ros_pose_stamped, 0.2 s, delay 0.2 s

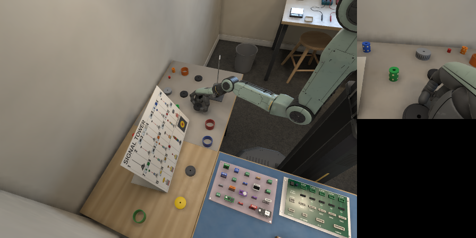R 540 -103 19, 22 36 -91, 86 -52 0, 27, tips 22 24 130, 22 88 130, 8 53 82, -13 48 73. Base. Camera 327 593 960, 26 -51 -82, -94 -32 -9
pose: {position: {x: 0.5395, y: -0.1028, z: 0.0192}, orientation: {x: -0.850, y: -0.480, z: -0.188, w: 0.106}}
gripper: {position: 0.0275}
thumb: {thumb_x: 0.0217, thumb_y: 0.0236, thumb_z: 0.1299}
index: {index_x: 0.0221, index_y: 0.0876, index_z: 0.1304}
middle: {middle_x: 0.0079, middle_y: 0.0527, middle_z: 0.0823}
ring: {ring_x: -0.0133, ring_y: 0.0484, ring_z: 0.0734}
base: {forward: 0.0000, left: 0.0000, turn_left: 0.000}

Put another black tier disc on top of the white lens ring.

pose: {position: {x: 0.5304, y: -0.1122, z: 0.0991}, orientation: {x: -0.850, y: -0.479, z: -0.189, w: 0.108}}
gripper: {position: 0.0126}
thumb: {thumb_x: 0.0225, thumb_y: 0.0334, thumb_z: 0.1266}
index: {index_x: 0.0231, index_y: 0.0784, index_z: 0.1273}
middle: {middle_x: 0.0079, middle_y: 0.0527, middle_z: 0.0773}
ring: {ring_x: -0.0133, ring_y: 0.0496, ring_z: 0.0696}
base: {forward: 0.0001, left: 0.0000, turn_left: 0.001}
